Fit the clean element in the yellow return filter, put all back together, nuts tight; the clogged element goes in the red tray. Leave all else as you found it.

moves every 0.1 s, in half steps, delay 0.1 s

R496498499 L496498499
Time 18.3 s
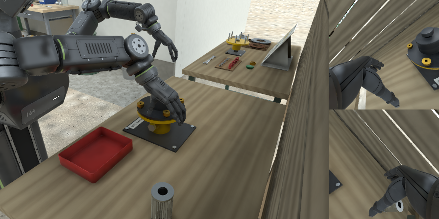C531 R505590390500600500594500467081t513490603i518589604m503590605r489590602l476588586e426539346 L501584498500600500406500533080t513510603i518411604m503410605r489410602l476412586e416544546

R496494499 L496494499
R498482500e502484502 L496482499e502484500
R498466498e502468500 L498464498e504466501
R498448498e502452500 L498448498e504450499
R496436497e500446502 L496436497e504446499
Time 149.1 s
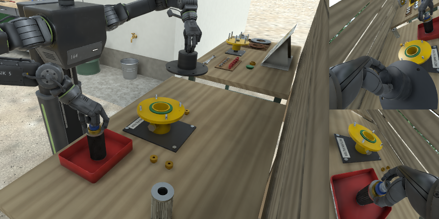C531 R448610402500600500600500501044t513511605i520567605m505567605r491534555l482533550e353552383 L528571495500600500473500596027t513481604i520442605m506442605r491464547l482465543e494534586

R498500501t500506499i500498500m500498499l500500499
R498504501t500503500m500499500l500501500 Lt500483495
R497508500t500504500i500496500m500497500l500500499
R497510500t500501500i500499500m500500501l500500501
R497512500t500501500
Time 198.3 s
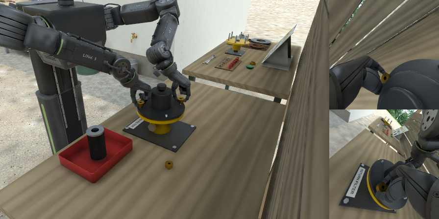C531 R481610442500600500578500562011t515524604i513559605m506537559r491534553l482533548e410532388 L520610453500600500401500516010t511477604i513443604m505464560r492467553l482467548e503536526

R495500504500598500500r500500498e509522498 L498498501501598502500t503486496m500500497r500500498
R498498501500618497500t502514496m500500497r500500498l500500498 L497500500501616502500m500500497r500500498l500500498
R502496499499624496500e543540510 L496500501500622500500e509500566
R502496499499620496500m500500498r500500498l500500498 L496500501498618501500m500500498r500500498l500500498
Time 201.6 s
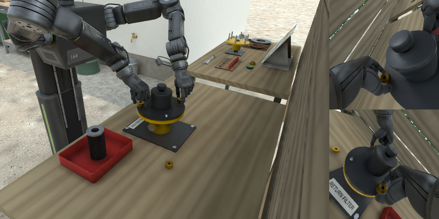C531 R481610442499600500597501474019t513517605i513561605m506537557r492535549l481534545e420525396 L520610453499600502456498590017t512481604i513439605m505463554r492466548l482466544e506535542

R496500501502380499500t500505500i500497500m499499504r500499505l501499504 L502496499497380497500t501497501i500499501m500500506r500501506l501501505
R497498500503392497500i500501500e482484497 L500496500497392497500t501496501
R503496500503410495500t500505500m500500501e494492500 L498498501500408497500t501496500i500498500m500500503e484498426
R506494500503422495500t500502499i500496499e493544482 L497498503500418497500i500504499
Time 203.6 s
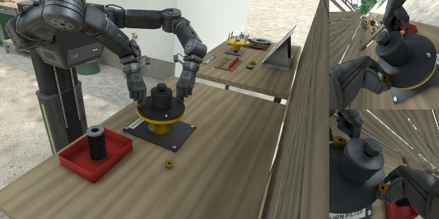C531 R481610442500600501542501409011t514524604i513557605m505537553r492534548l482535543e437523414 L521610453501600502538498592011t513476604i512442605m505462553r492465548l482466543e508552540

R497496500500468497500t500501500i500502500m500499501r500499501l500499501 L494498500497470500500t500501500i501500500m500501501r500501501l500501501
R494498500500400500500t501500500i500502500e465476462 L494498500502400499500t500501500i500499500e509460572
R493498501501370502500t501500499i500503500e446514401 L496498501502372499500t500502500i500498500
R494500500500374500500t499499499i500503500e439528389 L496498498499376498500i500498500e497404539
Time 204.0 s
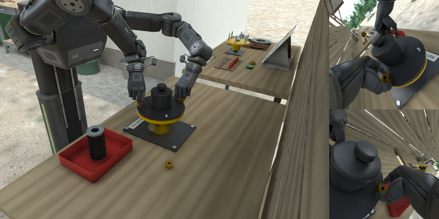C531 R481610442500600500528499404014t515521605i513558605m505537554r492534548l482534544e438515423 L521610453500600501551499586013t512477604i513441605m505463554r492466549l482467544e508553539

R496500498502388499500e438530398 L495498497497392500500t500502500e484388503
R497500500502400499500i501500500e436540404 L494498500496404501500
R497498503502404499500i500498500e429556400 L494496502496408501500i500501500e477418470
R495498504502404499500e422570401 L495496504498408501500t501500500i500502500e491474481
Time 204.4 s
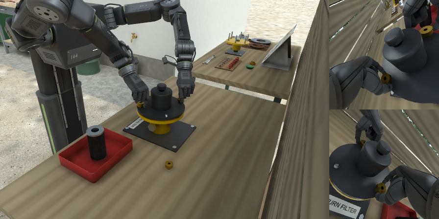C531 R481610442500600500578500437016t514520604i513561605m505536554r492533549l482534544e428519406 L520611453501600502493498600016t512480604i513439605m505463554r492466549l482467544e506535542

R496498501500402497500e420568413 L497496500497404500500t501502500i500501500m500500503r500500502l500500501
R497500500502388499500e422560428 L502496499497390497500t500503500m500500504r500500503l501501502
R496502501502374499500t499499501i500502501m500500506r500500505l501499505e437530454 L502496499497376497500t500499500i500499500m500500508r500500506l501500506
R496498501503382497500t499502501m500500508r499500507l501499506 L499496498497384497500t500496500i500499500
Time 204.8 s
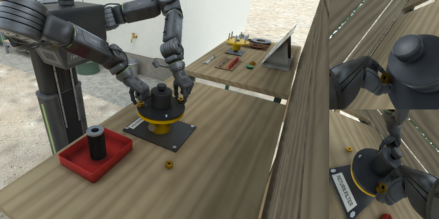C531 R481610442498600500600502497016t514520604i513560605m505536554r492533549l482534544e415529392 L520611453499600501435498576017t513481604i513439605m505463556r492466550l482467545e505532538

R500494500503402495500t499503501i500501500l500499505 L497496500499402498500i500499500
R506492500502420493500t499502500i500497499e496496498 L497498503499418498500t500496500l500500501
R507494502502430493500t500503499i501492499r500501500e488558474 L498498504502428499500i500505499
R501496502503464497500t501509498i502487498m500500498r500501498l500501498e485564471 L498500501502464499500t501492498i501511498m500500498r500500498l500500498e489498462
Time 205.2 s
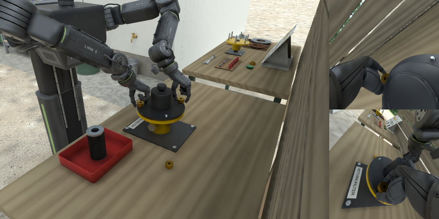C531 R480610442499600499583502556015t513522605i513562605m505536562r491533555l482533550e412526391 L520610453500600500403500524015t512479604i513438605m505463562r492466555l482467550e503533528

R497500500502510499500t501515496i502483496m500500497r500500497l501500498 L499500498503510500500t502486496i502516497m500500497
R496500501500548500500t501515496r500500498l501501498 L497500500500548500500t503485496i502513497r500500497
R494500505500568500500i501483495m500500497r500500498l501501498 L498498501498570501500t503483495i502514496m500500497l501500498
R495500504501592502500r500500498 L498500501500592503500r500500498e515498566
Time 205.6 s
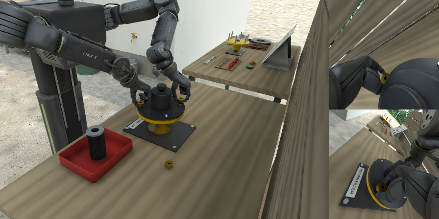C531 R481610441500600500577500563010t513524604i513558605m505536560r491534553l482533548e411530389 L520610453500600501401500515012t511478604i513443605m505463560r492466553l482467548e502532526

R498498501502614499500i502484495m500500497r500500498l500500498 L499500498501614502500t502487497i502512497m500500497r500500498l500500498
R499496498499626496500r500500498l500500498e539542506 L496500498500624500500t502488497i502510498r500500498l500500498e517522578
R500496500498624494500 L494500500498622501500t502486496i502512497m500500497r500500498e516534568
R498498501499616496500m500500498r500501498l500500498e576504545 L496500501498614501500t503485496i502514496r500500498l500500498
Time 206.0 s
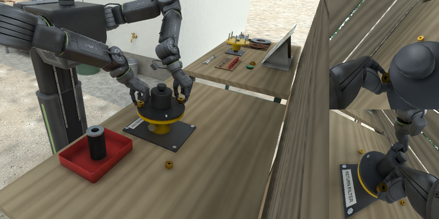C531 R481610442498600500600502504010t512524604i512558605m505536556r492534551l482534545e413534389 L520610453500600502431499572011t511477604i513442605m505463557r492466551l482467546e505533538

R497498500500610497500e583472566 L497498500497608500500i502516496m500500498
R497498500499604498500e584444586 L497498497497604500500i502517495m500499498r499499498
R497498500497610500500t501515496m500501498r500501498l500501499e587424613 L496500498498610501500l500499499
R497498500497622500500e584420634 L494500500498624501500
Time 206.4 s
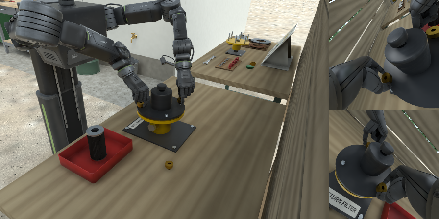C531 R481610442500600501581501441011t513523604i512557605m505536554r492535549l482534544e426531398 L521610453501600502489498599011t512477604i512443605m505463554r492466548l482467544e507540545

R496498498497634500500e574424647 L493498501497636503500
R496496498497640500500e561448638 L493498501497642503500
R496496498497612500500 L491498502497614505500i503515496r500499499l500499499
R496496501499568498500t501516495i502487496r500501499 L490498501498568504500
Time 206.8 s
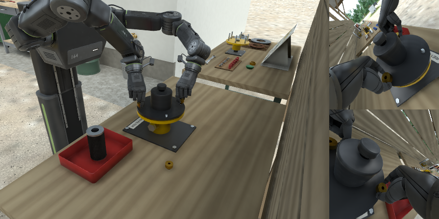C531 R481610442500600500519500402012t513523605i513556604m505537553r492535547l482535543e439518421 L521610453501600501560499580011t513476604i512442605m505462553r491466548l482466543e508554537

hold
L491498502502510499500
hold
hold
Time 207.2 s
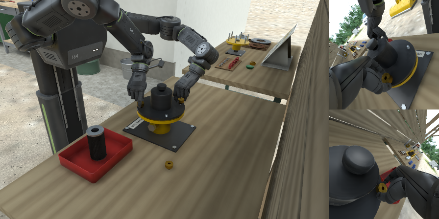C531 R481610442500600500489500401011t512523604i513556605m505537553r492536547l482535543e441518427 L521610453499600499581501559012t511477604i513443605m505462553r491465547l482465543e506557529

hold
L496498501500500500500
hold
hold
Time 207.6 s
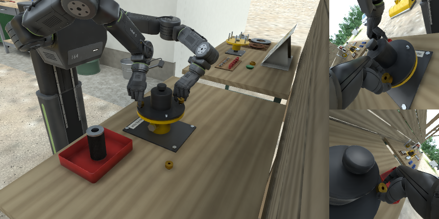C531 R481610442500600500489500401011t512523604i513556605m505537553r492536547l482535543e441518427 L521610453499600499581501558012t511477604i513443605m505462553r491465547l482465543e506557529

L494498502
L496498501500500500500
Lt504484495r500499500
hold
hold
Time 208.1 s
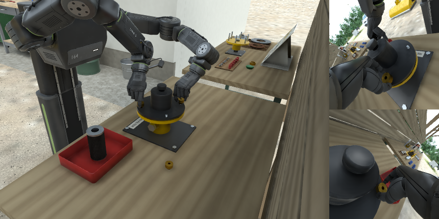C531 R481610442500600500489500401011t512523604i513556605m505537553r492536547l482535543e441518427 L521610452498600499581502558012t511477604i513443605m505462553r491465547l482465543e506557528

R496496498500454500500t502514496i502488497e487478500 L494498502505452496500t503486496i501513496
R496496498500408500500t501507499i501494499 L493498504505406496500t501494499i500506499
R494496500500372500500t499500500i500501500e456480443 L492498507503372497500t500501500i500499500e515454603
R496498501500364500500t499500500e444516395 L493498504499362498500i501499500e507430581
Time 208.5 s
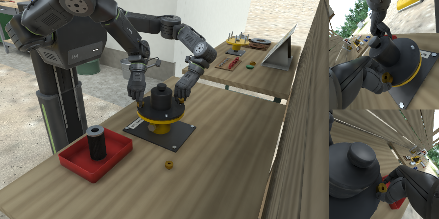C531 R481610442500600500502500400012t513522604i513556605m505537553r492536547l482535543e439515426 L521610452500600500573500569011t512477604i513443605m505462553r492464547l482465543e507556534

R496498501500372500500t499499500i500502500e438532382 L494500500497372500500t501502500i501499500e497410545
R497500500502384499500t499498500i500501500e432546382 L496498498496384501500t500503500i500499500e489404512
R497500500500390497500t499498500i500501500e424560384 L493498501496394501500t500503500e489430496
R496498501500390497500i500501500e412578383 L493496504497392500500e495470488
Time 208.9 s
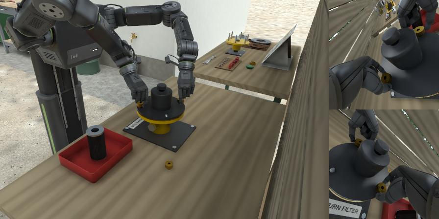C531 R481610442499600500576501435015t513521605i512559605m505537553r492536547l482535543e430518409 L521611453501600502496498600015t511479604i513440605m505462553r492464547l482465543e507542544

R496498501500386497500t500497500m500499502r500500501l500500501e408576397 L494496500497388500500t501503500m500501502r500500501l500500501
R496498498502378499500m500499504l501498502e412560420 L500494497496376498500
R496500498502368499500t500503500m500499509r500497509l501498507e435522455 L502496496497368497500t501498500i499500500m500501509r500502508l501502507
R497498500503380497500t501505499i501497500m500500508 L500496497497380497500t501495500r500502508
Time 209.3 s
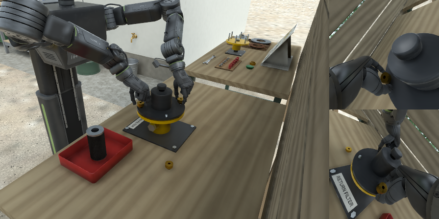C531 R480610442498600500600502496019t512518605i512561605m505536555r492536547l482534544e416529392 L520611453499600502436498577018t512482604i513438605m505463555r492464548l481465543e507538541

R502496499503400495500t501510498i502492499m500501504r500499505l500500503e495468510 L498496501499400496500e486500425
R506494500503420495500t501513497i502485497m500501498r500501498l500501499e496510495 L498496504500416497500t500499500i500502500e484494429
R507494502502432496500t501514496i502482496m500500497r500500497e489564472 L498498504502428499500t500495499i501507499m500500499r500500499
R501494502502470496500m500500497r500500498l501500498 L497498500500468500500t501489497i502513497m500500497r500500497l500500498
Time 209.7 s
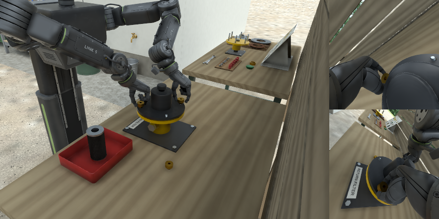C531 R481611442499600499582501557011t513525604i513560605m506537561r492534554l482533549e411527390 L520610453500600500403500524015t513479604i512438605m506464562r492466555l482467550e505538530

R497496500502518499500t500516495m500500497r500500498l501500498e499504498 L496500498500518500500t501485496i502516496
R497496503500556500500r500500498 L498500501500558500500t503486496i502513496m500500497r500500498
R497498505498584501500t499514496i502485496m500500497r500500498l500500498 L498498504500586500500t504485496i502514496m500500497r500500498l501500498
R498498504500608500500r500500498l500500498 L497498503500610500500r500500498e513500573
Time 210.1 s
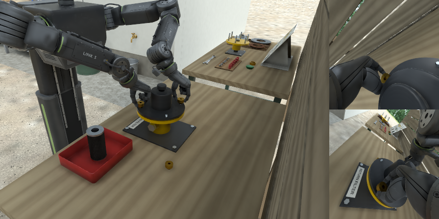C531 R481610442499600500582501557010t513525604i513559605m506537557r492534551l483533546e410530389 L520610453500600500403500522011t512477604i513443605m506464559r492466552l482467548e504537529

R500496500499624496500t503514496m500500498r500500498 L497498500500622500500m500500497r500500498l501500498
R502494499499626493500e551536517 L496500501500624500500t500485496r500500498l500500498
R502494499499622493500m500501498r499501498l500501499e568518533 L497500503498618501500
R500496500499614496500e581486554 L498498501497612500500t501486496m500500498r500500498l500500498
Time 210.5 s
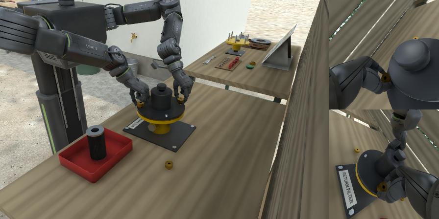C531 R481610442498600500600502495010t513525604i513559605m506537554r492534549l482533544e414536389 L520610453500600501438499578010t513476604i512443605m506464555r492466550l483467545e506537541

R498496501499608498500e586452579 L499498498497608500500e512572526
R498496501497610500500e589428600 L499498498497608500500
R499496498497620500500e587416626 L497498500498620501500i503515496m500499499r500499499l500499499
R497496497497630500500e580416645 L497498500498632501500
